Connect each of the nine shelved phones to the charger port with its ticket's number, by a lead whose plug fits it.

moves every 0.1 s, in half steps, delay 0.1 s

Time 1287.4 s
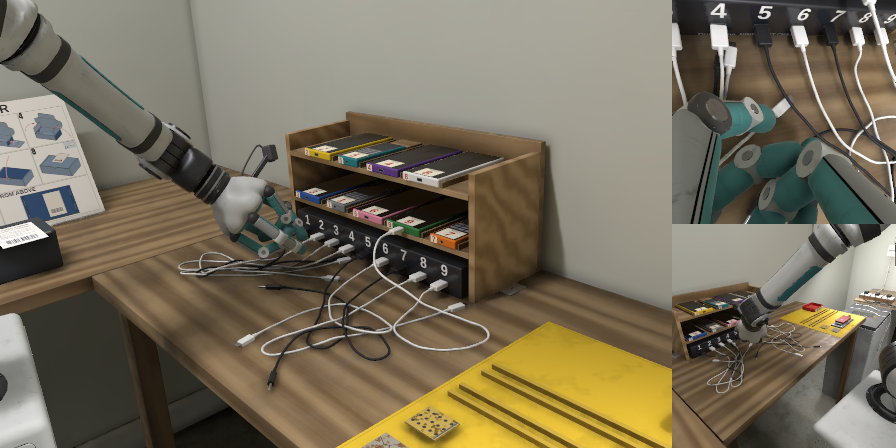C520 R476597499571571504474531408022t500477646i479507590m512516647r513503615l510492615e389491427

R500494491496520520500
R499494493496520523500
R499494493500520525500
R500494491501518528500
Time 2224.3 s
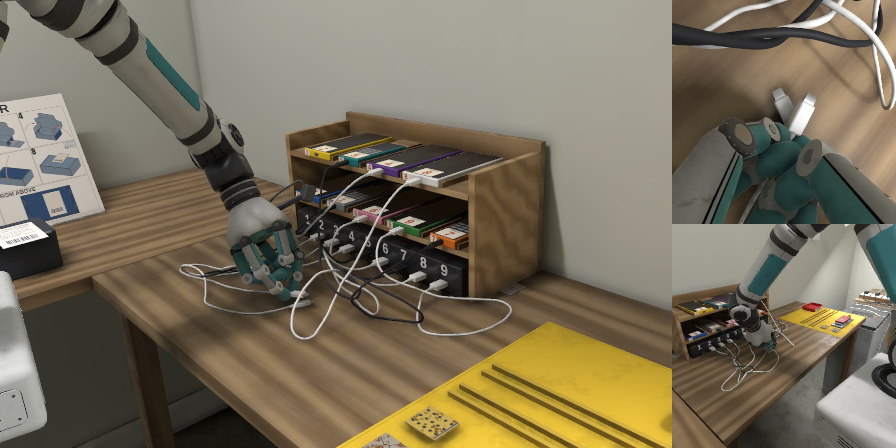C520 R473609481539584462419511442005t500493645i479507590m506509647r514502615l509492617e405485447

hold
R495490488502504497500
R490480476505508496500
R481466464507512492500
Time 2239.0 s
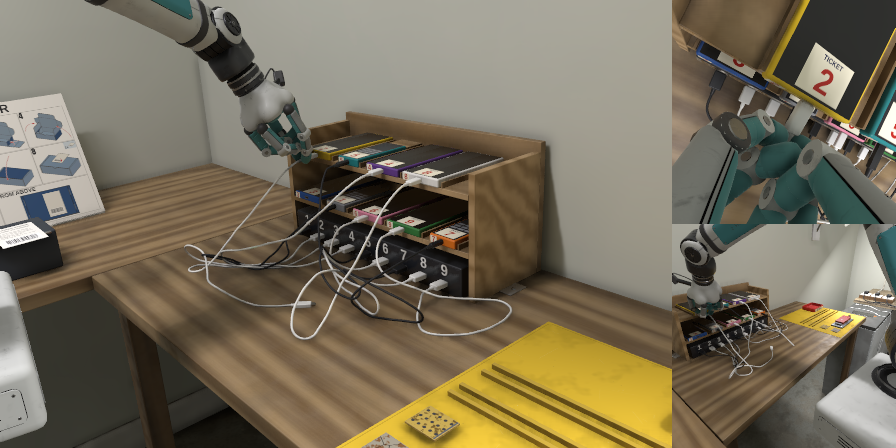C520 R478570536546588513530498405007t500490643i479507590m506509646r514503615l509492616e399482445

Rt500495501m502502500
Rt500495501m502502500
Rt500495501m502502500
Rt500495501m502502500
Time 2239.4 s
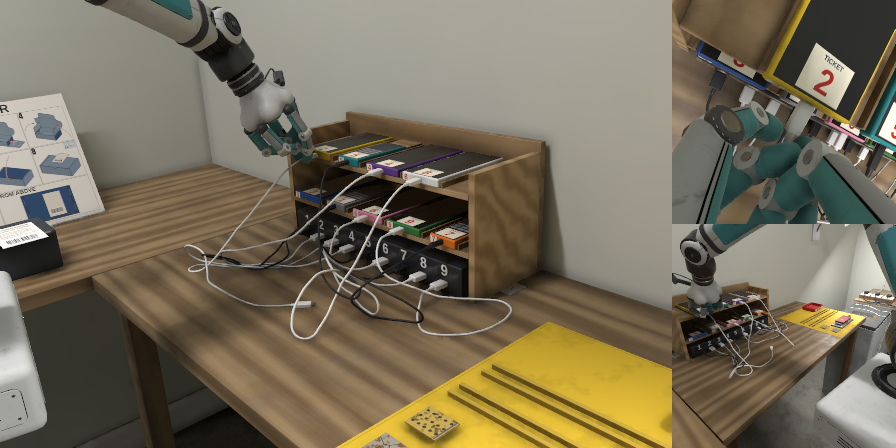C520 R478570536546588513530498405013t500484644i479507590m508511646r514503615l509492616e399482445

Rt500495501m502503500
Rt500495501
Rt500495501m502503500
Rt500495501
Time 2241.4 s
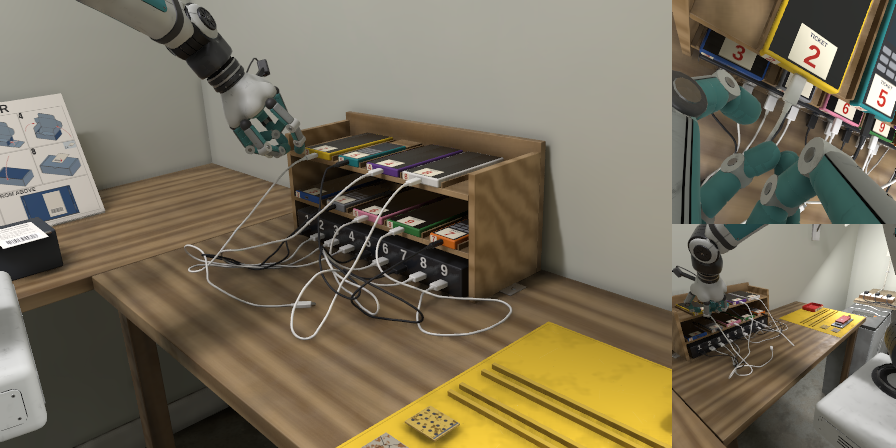C520 R474565532553583518525505403033t500464638i480507593m515520647r493511638l486495639e394478437

Rt500489508r489515507l482494506
Rt500488509r490515504l483494504
Rr490513502l484495502
Rt500497502r491513501l487496501
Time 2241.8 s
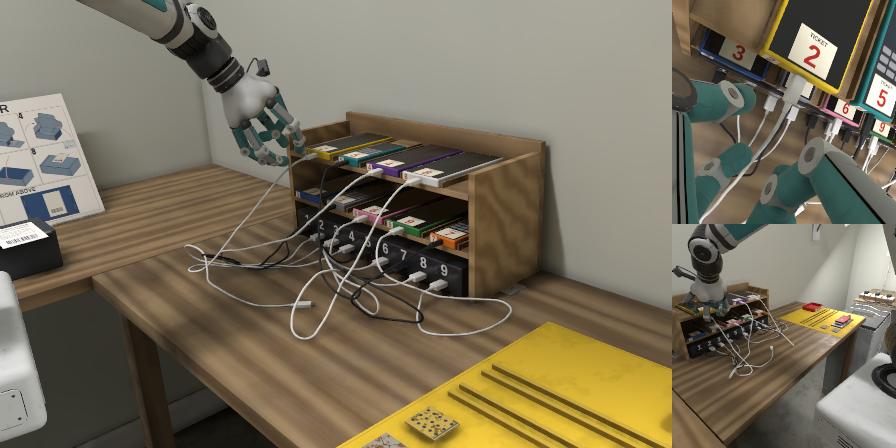C520 R474565532553583518525505403056t500452646i480507593m514520647r479529646l464488646e394478437

Rr493509500
hold
Rt500511500m497496500
Rt500522501
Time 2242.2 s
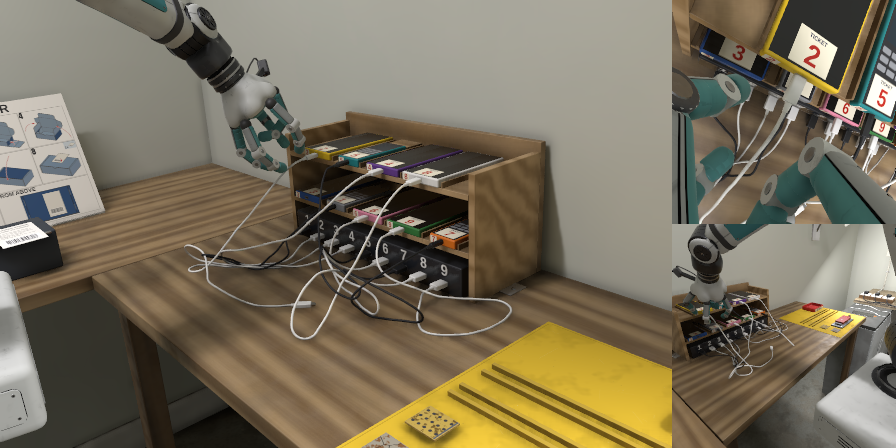C520 R474565532553583518525505403065t500451647i480507593m514520647r472539647l455485647e394478437

Rt500522500m498497500
hold
Rt500506499
hold
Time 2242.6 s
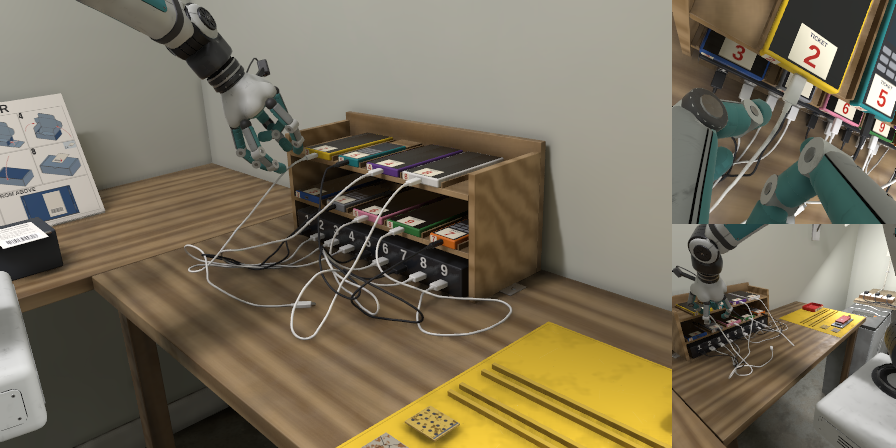C520 R474565532553583518525505403047t500474647i480507593m512517647r471540647l454485647e394478437

hold
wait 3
R504500500502494501500
R511504504503488502500
R518510505505484503500
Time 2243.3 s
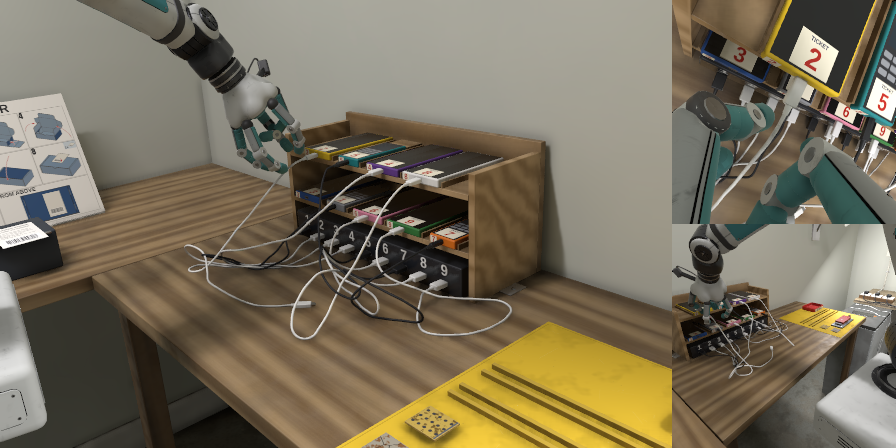C520 R474566533552583520528506404047t500475647i480507593m512517647r471540647l454485647e394478437

R519512506505482503500
R513512505503486502500
R508512502502492501500
R504510500
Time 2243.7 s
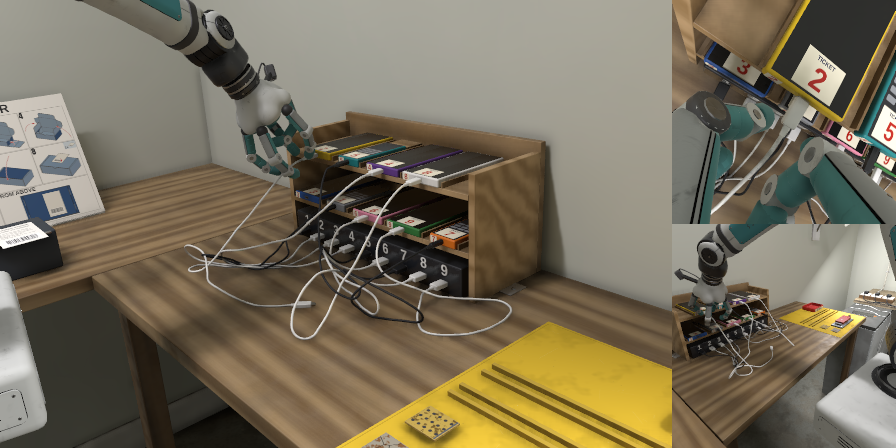C520 R478569535548583528538509408047t500475647i480507593m512517647r471540647l454485647e396478438

R503504499
R499500497
hold
hold
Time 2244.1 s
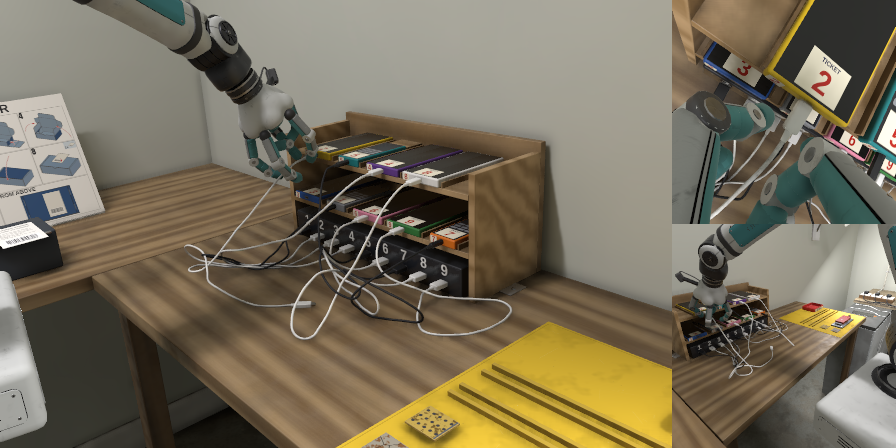C520 R478570535547583528539509408047t500475647i480507593m512517647r471540647l454485647e397479438

hold
Rt500515501m494492500
hold
Rt500514499m494492499
Rm496494499
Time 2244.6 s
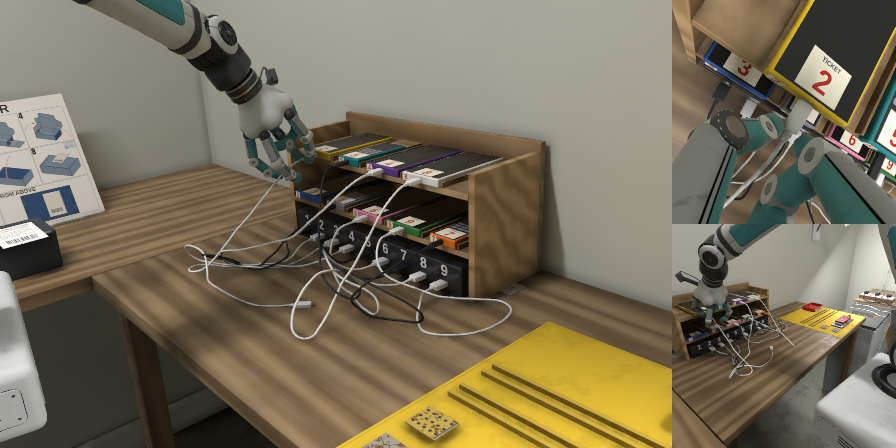C520 R478570535547583528539509408034t500488648i480507593m508511648r471540647l454485647e397479438

Rt500505498
Rt500506498
Rt500507497m497496498
Rt500507497m497494497
Rt500506496m496493496
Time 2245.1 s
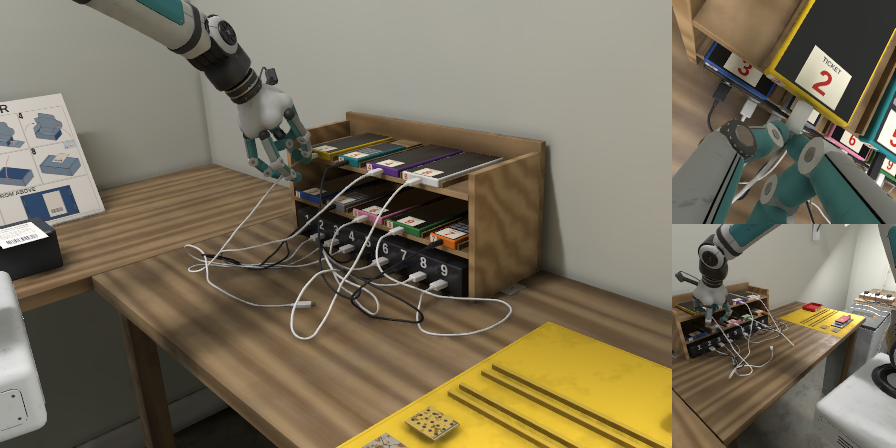C520 R478570535547583528539509408028t500492647i480507593m505508647r471540647l454485647e397479438

Rm496491495
Rt500505495m496490494
hold
R501498498
R502498501
R503498502
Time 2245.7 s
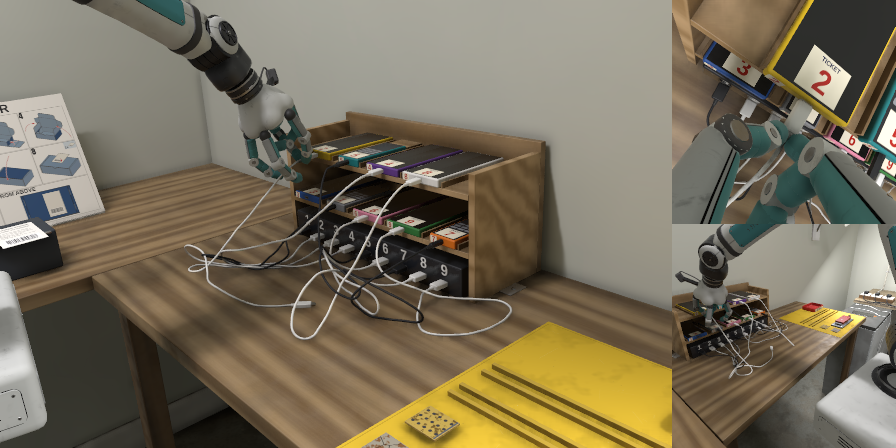C520 R478570535547583528539509408028t500491646i480507593m505506646r471540647l454485647e397479439

R504498505502498501500t500501501m499500500
R508498507t500502502m501500500
R508498507501498498500t500502502
R510500506501498498500m503495499
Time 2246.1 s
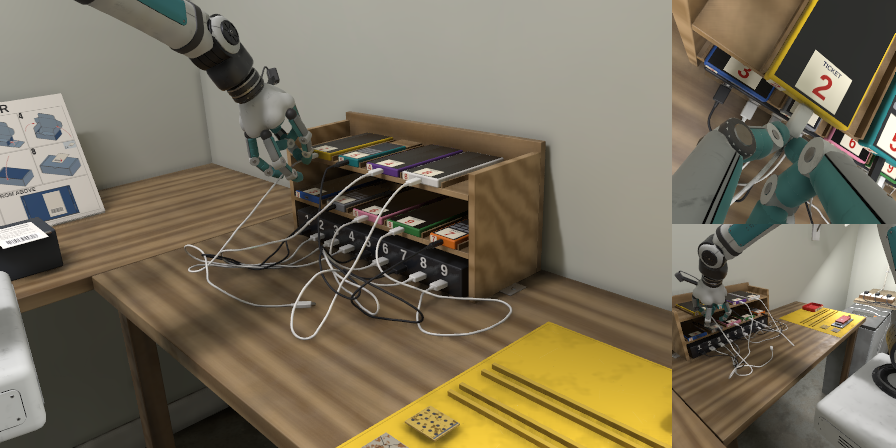C520 R479570536547584529540509409028t500494647i480507593m503510647r471540647l454485647e398479439

R510500506m504491498
Rt500496501m506487497
R508500502
R505500498
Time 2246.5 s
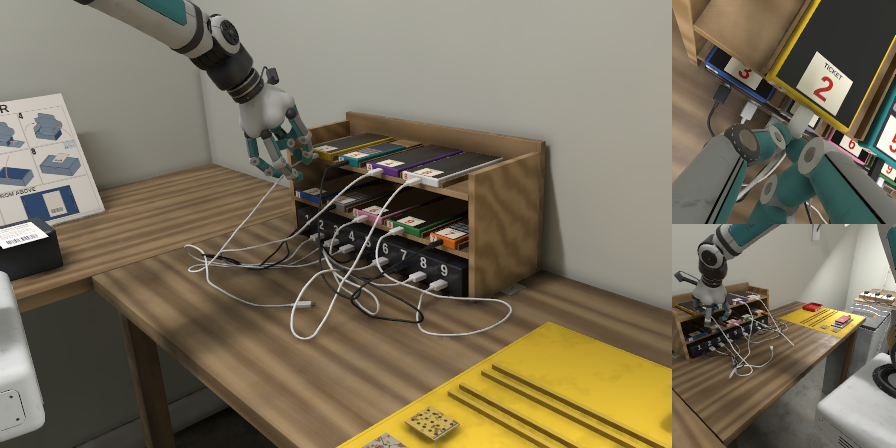C520 R479570536547584529540509409028t500493647i480507593m504510647r471540647l454485647e398479439

R503498499500502500500
R500498500
R502500501501502498500t500502498m500499499
Rt500503497
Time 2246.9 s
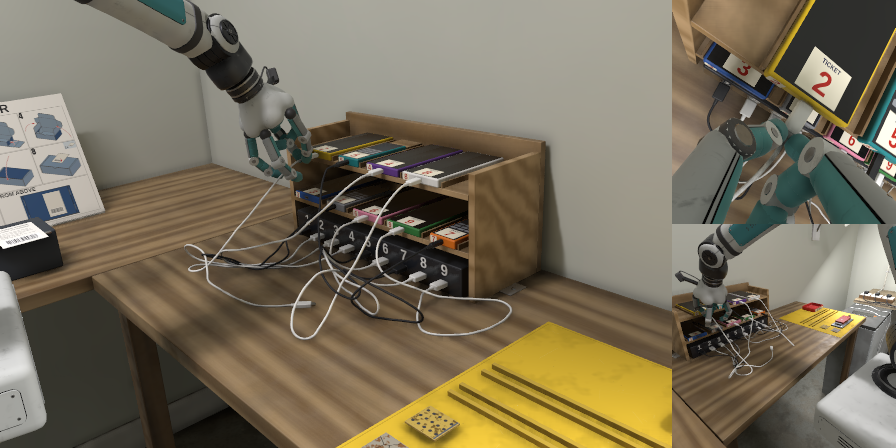C520 R479570535547584528539509408029t500491648i480507593m505507647r471540647l454485647e397479439

Rt500504496m500498498
Rt500504497m500496498
R501498498t500504498m501494498
R499498497t500504499m501492498
hold
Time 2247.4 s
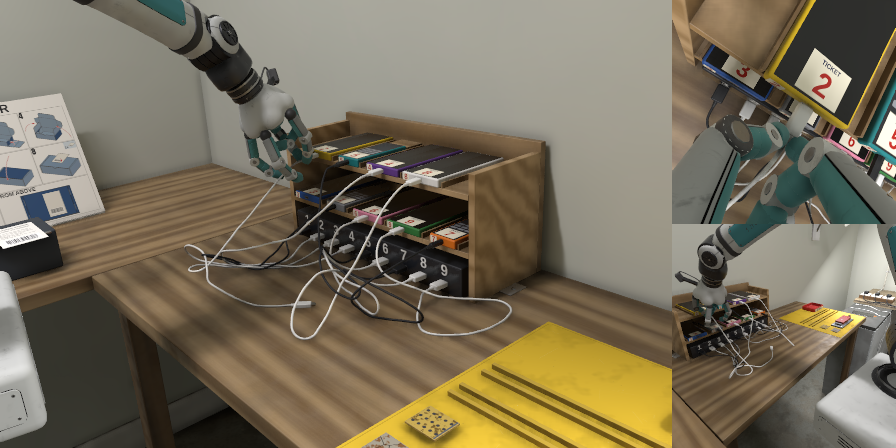C520 R479570535548583528539509408028t500492645i480507593m504508647r471540647l454485647e397479439

R499498497
hold
hold
hold
hold
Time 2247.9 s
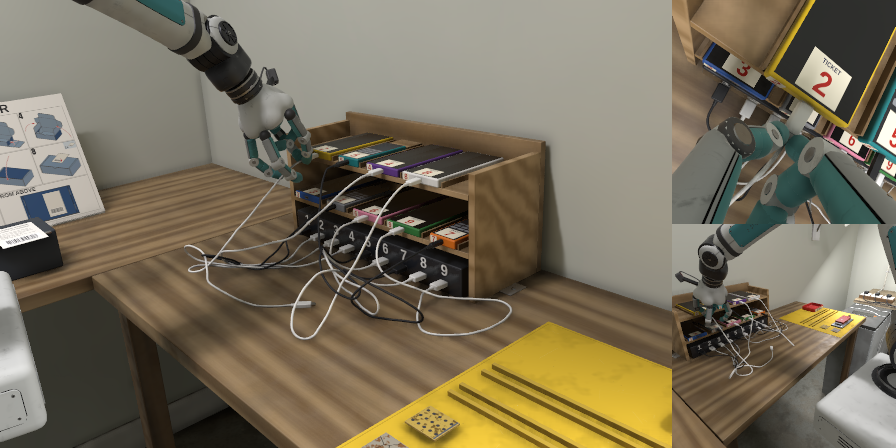C520 R478570535548583528539509408028t500492646i480507593m505508647r471540647l454485647e397479438

hold
Rt500495500m504505500
Rt500486499m506508501
Rm506508501
Rt500486497m506508500
Rt500488500m506507500
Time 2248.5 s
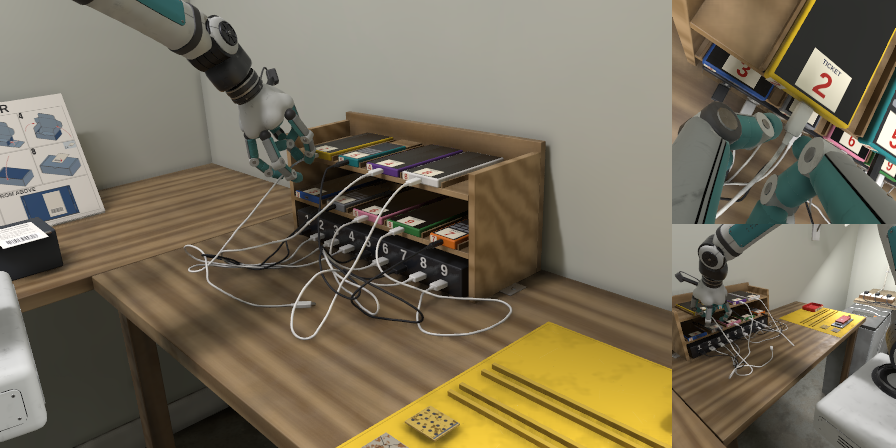C520 R479570535548583528539509408042t500480645i480507593m510515648r471540647l454485647e397479439

Rt500492501m504504499
Rt500497502
hold
Rt500501501
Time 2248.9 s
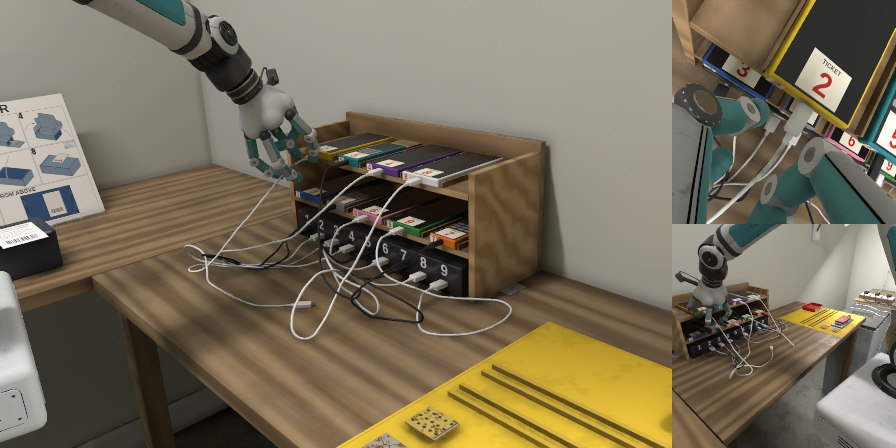C520 R479570535548583528539509408052t500471646i480507593m514519647r471540647l454485647e397479439

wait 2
R497484494t500488496i532489547m504505486r502497500l446483492
R491470491t500492492i594469558r504494498l433478482
R483458486502504501500t500498489i630458526r506492494
R477454480500510500500t500506489i608465493r507491490
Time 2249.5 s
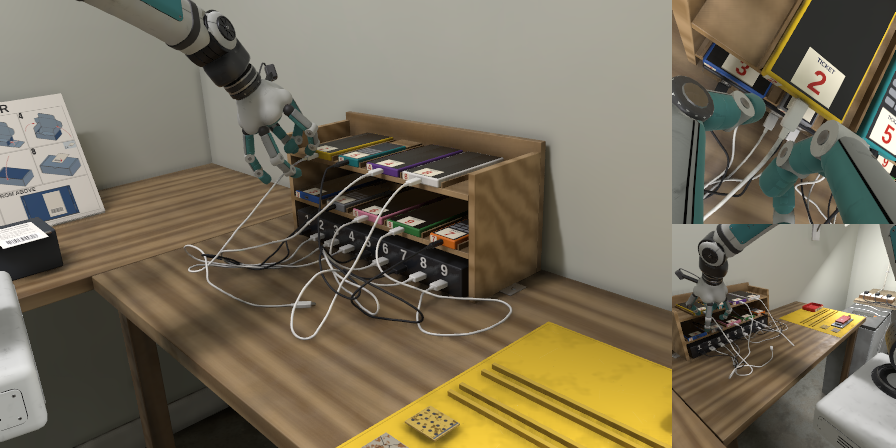C520 R477566534548583528538509408056t500464641i528491649m516522634r474536646l402468640e395477436

R469456474500520500500t500502495r507491488
R464466466499528502500t500500498r503496494
R467478456501532503500r502497496
R474488444501532503500t500500499r502498498
